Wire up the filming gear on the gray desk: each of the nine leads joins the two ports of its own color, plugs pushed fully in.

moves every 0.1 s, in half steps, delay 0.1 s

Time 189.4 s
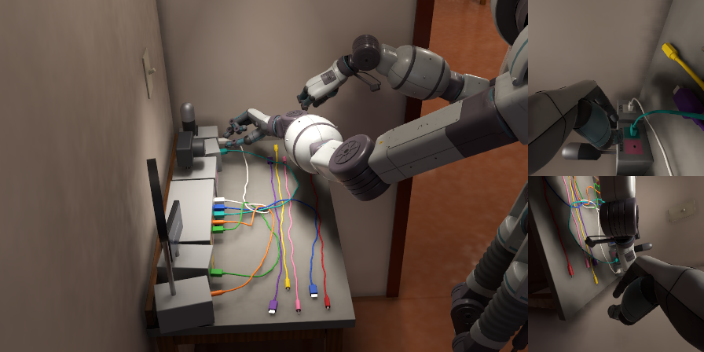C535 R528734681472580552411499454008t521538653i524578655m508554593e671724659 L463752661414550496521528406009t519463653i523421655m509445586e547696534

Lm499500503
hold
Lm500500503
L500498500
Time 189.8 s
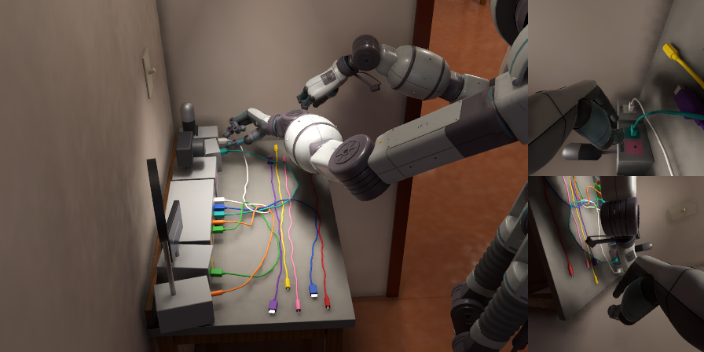C535 R528735681472581552411500454008t521538653i524578655m508554593e671724659 L463752661414550496521528406009t521463653i523421655m508445590e547696534

Lm500500502
L500498500m500500502
hold
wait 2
Le518520502
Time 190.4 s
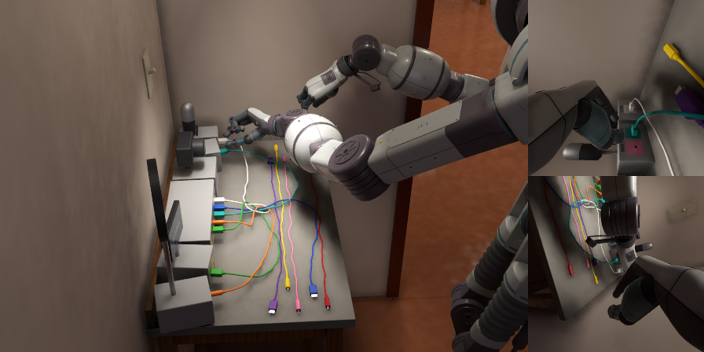C535 R528735681472581552411500454008t521538653i524578655m508554593e671724659 L463751661414550496521528406009t521463653i523421655m509445593e547696534

L499498502e535538503
Le541542504
Le538538506
Le540534506
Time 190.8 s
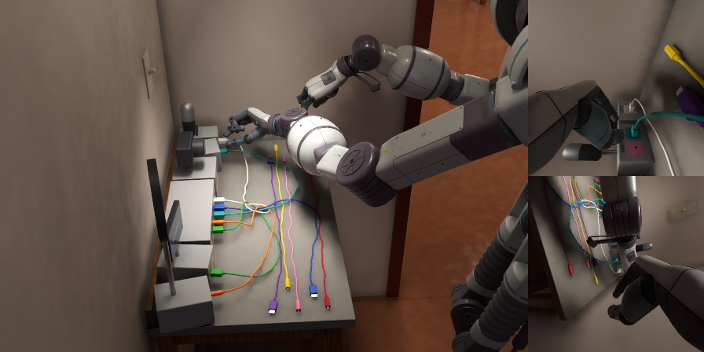C535 R528735681472581552411500454008t521538653i524578655m508554593e672724658 L463751661414551496521527406009t521463653i523421655m509445593e553702534

Le543534509
Le544530514
L501500498e534522511
hold
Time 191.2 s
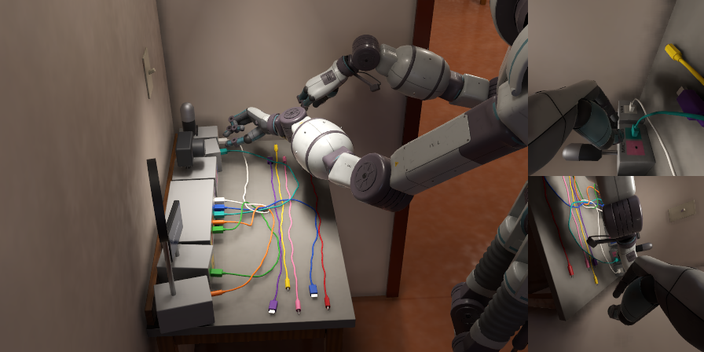C535 R528735681472581552411500454008t521538653i524578655m508554593e671724659 L463751661414551496521527406009t521463653i523421655m509445593e562709536

hold
hold
L510500482500494500500e495506482
L520496462501488498500e488510458
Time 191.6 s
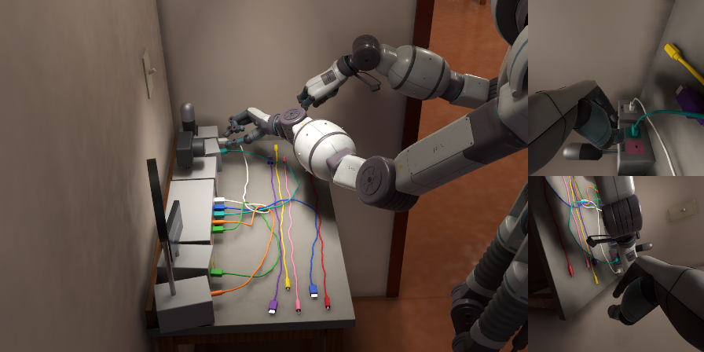C535 R528735681472581552411500454008t521538653i524578655m508554593e672724658 L463751661414550496521527406009t521463653i523421655m509445593e564710537

L532494437499484496500e476510436
L542490421500478494500e465504424
L547492412500474494500e461498423
L547496410498474493500e482508431
